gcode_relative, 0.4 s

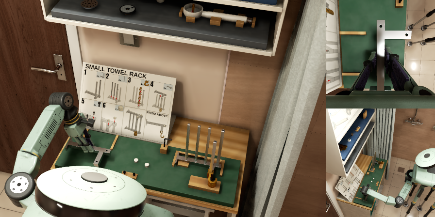R 669 262 88, -1 -34 -94, -100 2 0, 20. Base. Camera -355 -265 1375, 71 15 -69, 22 -97 1

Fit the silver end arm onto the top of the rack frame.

G91 G1 X4.3 Y-93.8 Z58.0 A0.0 B0.0 C0.0 S0.1
